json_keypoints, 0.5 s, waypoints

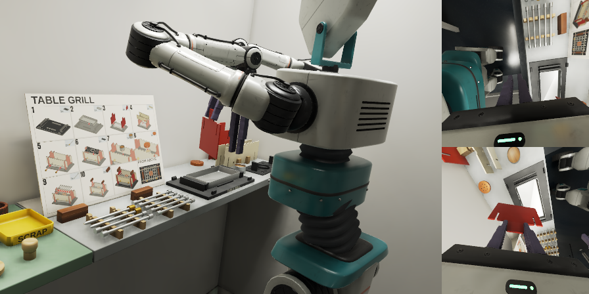R 514 -18 236, 10 26 -96, -95 32 -1, 44. L 261 112 183, 0 0 -100, 98 20 0, 13. Base. Camera -397 847 397, 68 -70 -21, -69 -71 12
{"right": {"points": [502.6, -48.5, 351.8, 544.3, -27.6, 236.7, 483.9, -7.5, 236.1]}, "left": {"points": [260.3, 111.1, 302.7, 276.9, 115.0, 182.7, 244.2, 108.3, 182.6]}, "base": [0.0, 0.0, 0.000]}

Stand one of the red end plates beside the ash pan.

{"right": {"points": [440.3, 61.6, 318.1, 463.8, 97.4, 202.9, 410.6, 91.6, 202.6]}, "left": {"points": [259.7, 111.3, 303.0, 276.5, 115.2, 183.1, 243.8, 108.4, 182.9]}, "base": [0.1, 0.0, 0.000]}
